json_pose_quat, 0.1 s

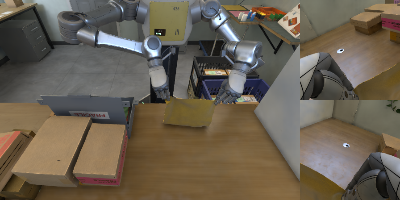R 587 -12 209, 0 29 -96, 100 2 0, 0, tips 17 44 136, 18 55 136, 7 48 68, -11 46 60. L 605 206 207, -6 -29 -95, -98 17 1, 0, tips 17 -43 136, 18 -57 136, 7 -49 67, -11 -47 60. Base. Camera 1099 -71 682, -72 -3 -69, -3 100 -1
{"right": {"position": [0.587, -0.012, 0.209], "rotation": [0.104, -0.694, -0.705, -0.104], "gripper": 0.000, "thumb": [0.017, 0.044, 0.136], "index": [0.018, 0.055, 0.136], "middle": [0.007, 0.048, 0.068], "ring": [-0.011, 0.046, 0.060]}, "left": {"position": [0.605, 0.206, 0.207], "rotation": [0.118, 0.636, -0.757, 0.094], "gripper": 0.000, "thumb": [0.017, -0.043, 0.136], "index": [0.018, -0.057, 0.136], "middle": [0.007, -0.049, 0.067], "ring": [-0.011, -0.047, 0.060]}, "base": [0.000, 0.000, 0.000]}

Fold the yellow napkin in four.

{"right": {"position": [0.599, -0.012, 0.199], "rotation": [0.104, -0.694, -0.705, -0.105], "thumb": [0.020, 0.070, 0.126], "index": [0.022, 0.033, 0.126]}, "left": {"position": [0.617, 0.205, 0.198], "rotation": [0.116, 0.636, -0.757, 0.095], "thumb": [0.019, -0.063, 0.129], "index": [0.021, -0.039, 0.129]}}
